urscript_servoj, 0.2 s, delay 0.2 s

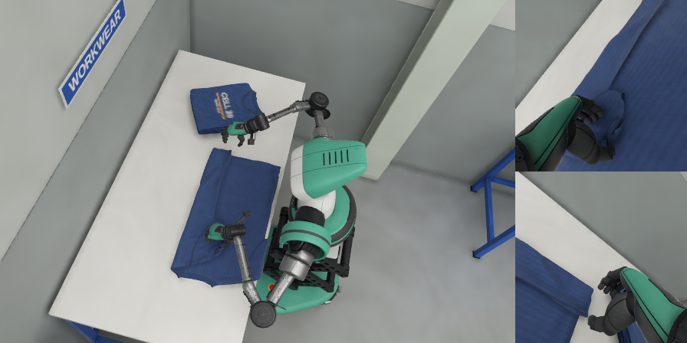R joints 78 80 -57 133 63 -76 54, 474 -251 964, 5 0 -100, 100 0 5, 50, tips 15 14 125, 21 79 125, 4 79 125, -12 80 122, -27 81 109. L joints 45 70 -41 140 57 -78 41, 393 184 853, -16 6 -98, -93 33 17, 55, tips 15 -12 125, 21 -82 126, 4 -82 125, -12 -82 121, -28 -85 109. Torso joints 192. Base. Camera 268 905 2623, 3 -53 -85, -96 -24 12
servoj([1.3690, 1.3919, -0.9936, 2.3261, 1.0951, -1.3282, 0.9425]) # right
rq_move(122) # right
set_thumb([0.015, 0.014, 0.125]) # right
set_index([0.021, 0.079, 0.125]) # right
set_middle([0.004, 0.079, 0.125]) # right
set_ring([-0.012, 0.080, 0.122]) # right
set_little([-0.027, 0.081, 0.109]) # right
servoj([0.7778, 1.2289, -0.7122, 2.4390, 1.0011, -1.3686, 0.7217]) # left
rq_move(108) # left
set_thumb([0.015, -0.012, 0.125]) # left
set_index([0.021, -0.082, 0.126]) # left
set_middle([0.004, -0.082, 0.125]) # left
set_ring([-0.012, -0.082, 0.121]) # left
set_little([-0.028, -0.085, 0.109]) # left
set_torso([0.192])
set_base([0.000, 0.000, 0.0000])

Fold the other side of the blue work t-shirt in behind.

servoj([1.3692, 1.3944, -0.9930, 2.3288, 1.0958, -1.3277, 0.9435]) # right
rq_move(121) # right
set_index([0.022, 0.079, 0.124]) # right
set_middle([0.004, 0.080, 0.125]) # right
set_little([-0.028, 0.081, 0.109]) # right
servoj([0.8037, 1.1776, -0.7205, 2.3783, 0.9969, -1.3865, 0.6859]) # left
set_thumb([0.015, -0.011, 0.125]) # left
set_ring([-0.013, -0.082, 0.121]) # left
set_little([-0.028, -0.084, 0.109]) # left
set_base([-0.015, 0.000, 0.0000])
